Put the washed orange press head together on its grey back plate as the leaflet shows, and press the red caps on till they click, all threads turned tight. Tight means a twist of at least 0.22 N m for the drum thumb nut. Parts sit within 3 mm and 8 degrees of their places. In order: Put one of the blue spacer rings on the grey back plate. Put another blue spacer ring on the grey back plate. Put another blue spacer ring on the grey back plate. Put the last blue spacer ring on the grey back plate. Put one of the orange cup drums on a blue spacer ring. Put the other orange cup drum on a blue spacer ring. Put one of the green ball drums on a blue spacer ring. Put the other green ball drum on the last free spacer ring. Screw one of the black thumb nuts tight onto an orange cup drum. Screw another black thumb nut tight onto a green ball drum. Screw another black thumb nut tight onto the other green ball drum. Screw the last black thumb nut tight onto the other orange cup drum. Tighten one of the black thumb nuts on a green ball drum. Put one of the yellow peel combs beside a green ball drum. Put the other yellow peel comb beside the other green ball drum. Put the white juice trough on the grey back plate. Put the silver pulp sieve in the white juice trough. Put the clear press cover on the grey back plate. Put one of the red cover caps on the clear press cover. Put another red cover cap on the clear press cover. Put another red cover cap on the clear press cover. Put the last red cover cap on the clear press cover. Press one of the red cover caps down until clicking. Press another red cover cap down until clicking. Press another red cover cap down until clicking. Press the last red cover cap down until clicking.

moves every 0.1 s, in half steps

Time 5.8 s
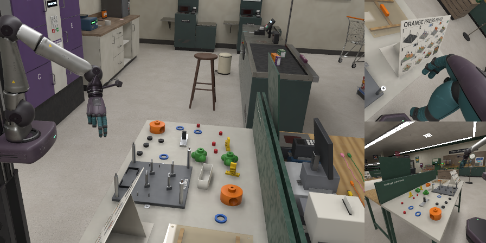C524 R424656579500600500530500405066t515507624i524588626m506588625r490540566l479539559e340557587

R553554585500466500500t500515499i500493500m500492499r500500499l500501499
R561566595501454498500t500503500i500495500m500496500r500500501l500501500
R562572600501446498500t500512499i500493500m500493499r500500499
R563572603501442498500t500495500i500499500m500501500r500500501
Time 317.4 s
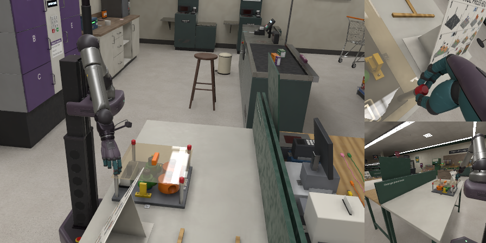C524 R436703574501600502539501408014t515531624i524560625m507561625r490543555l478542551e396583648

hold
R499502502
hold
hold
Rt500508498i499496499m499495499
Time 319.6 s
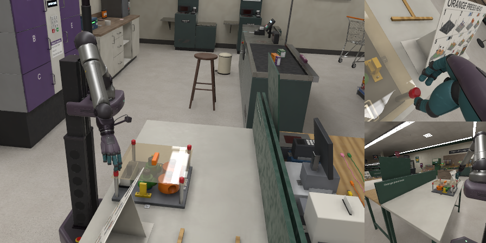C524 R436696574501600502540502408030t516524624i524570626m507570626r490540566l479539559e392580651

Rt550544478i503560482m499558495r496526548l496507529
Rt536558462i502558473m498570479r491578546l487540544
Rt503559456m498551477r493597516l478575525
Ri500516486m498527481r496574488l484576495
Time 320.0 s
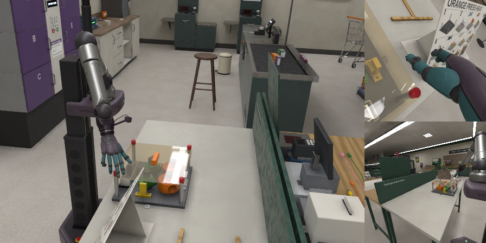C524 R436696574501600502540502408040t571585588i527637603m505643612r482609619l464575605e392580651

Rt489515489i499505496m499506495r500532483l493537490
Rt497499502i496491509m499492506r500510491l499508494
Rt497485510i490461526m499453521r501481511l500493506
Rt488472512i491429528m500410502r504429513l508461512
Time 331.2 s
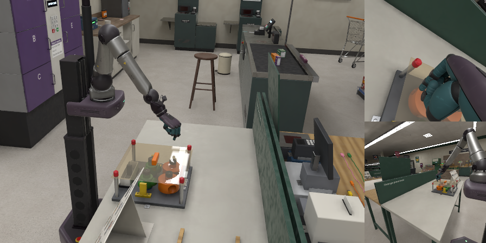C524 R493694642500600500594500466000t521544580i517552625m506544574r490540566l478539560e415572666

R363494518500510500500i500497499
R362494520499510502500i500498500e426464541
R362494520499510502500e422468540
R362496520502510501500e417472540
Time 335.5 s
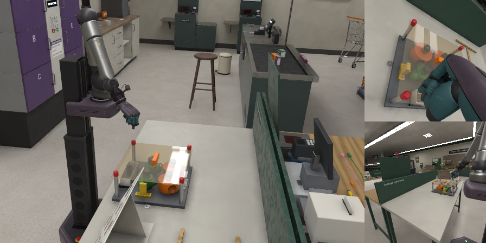C524 R444684648500600500589500455000t521544580i517548625m506544574r490540566l478539560e385559693

hold
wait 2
Rt500500502i500502501
Rt499499516i499515504m500500510r500499503l500500501
Rt497483536i500531504m499508529r500498520l501498512
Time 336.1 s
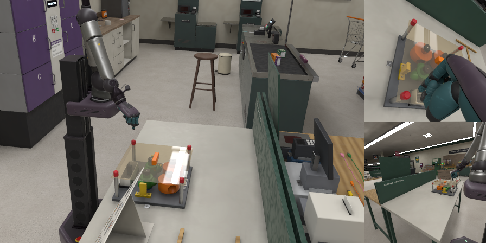C524 R444684648500600500589500455000t521544585i517552626m506543576r490540567l478539560e385559692

Rt495455540i501549500m498536546r498520547l499508537
Rt496450527i503538498m498558539r497556551l495539547
Rt497460508i504527495m499552520r497567532l493561531
Rr499548508l495556506
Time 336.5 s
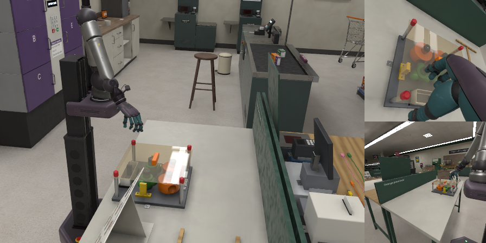C524 R444684648500600500589500455077t516500625i519598627m504587625r488573621l476559606e385559692

Rt500493498m500511499r500517498l498530493
Rt500497499r501506499l500512494
hold
Rl500501499
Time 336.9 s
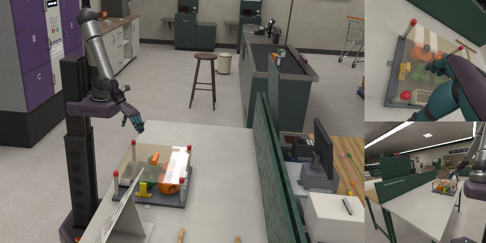C524 R444684648500600500589500455096t515488623i521602625m504606625r488607622l472604602e385559692

Rl501499501
hold
hold
Rl500501499
hold
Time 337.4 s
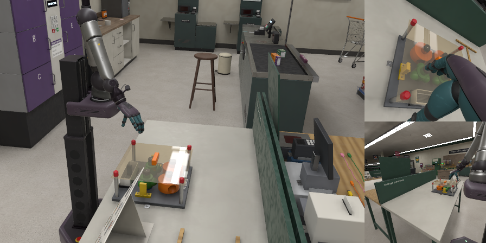C524 R444684648500600500589500455096t515488623i521602625m504606625r488607622l473603603e385559692

hold
hold
hold
hold
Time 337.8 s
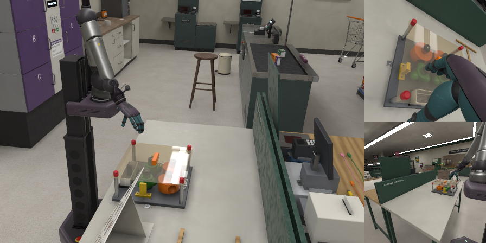C524 R444684648500600500589500455096t515488623i521602625m504606625r488607622l473601604e385559692

hold
hold
hold
hold
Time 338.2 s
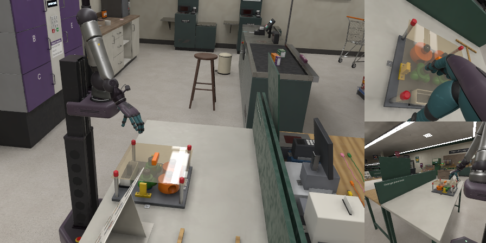C524 R444684648500600500589500455096t515488623i521602625m504606625r488607622l473601604e385559692

done
